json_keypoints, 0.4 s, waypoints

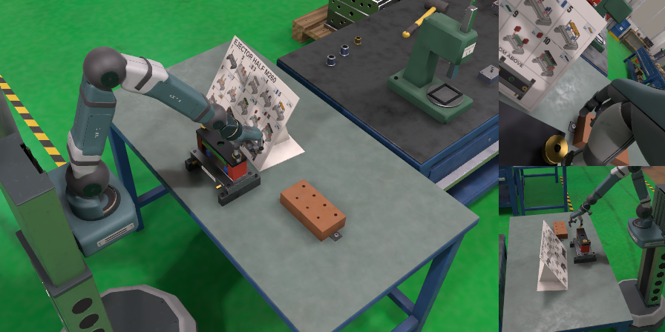R 533 -96 177, 0 0 -100, 97 -23 0, 40, tips 9 8 124, 15 82 125, 6 43 74. Base. Camera -210 -1077 1411, 42 55 -72, 79 -61 -1
{"arm": {"points": [533.0, -95.9, 296.8, 504.3, -89.6, 176.7, 562.5, -103.0, 176.9], "thumb": [8.8, 8.0, 123.9], "index": [15.3, 82.1, 125.4], "middle": [6.1, 43.2, 73.9]}, "base": [0.0, 0.0, 0.000]}

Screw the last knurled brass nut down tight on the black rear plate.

{"arm": {"points": [522.4, -76.2, 295.8, 492.5, -70.3, 175.7, 552.9, -82.2, 175.9], "thumb": [17.9, 6.8, 124.7], "index": [15.4, 82.3, 125.4], "middle": [5.9, 43.2, 73.5]}, "base": [0.2, 0.0, 0.000]}
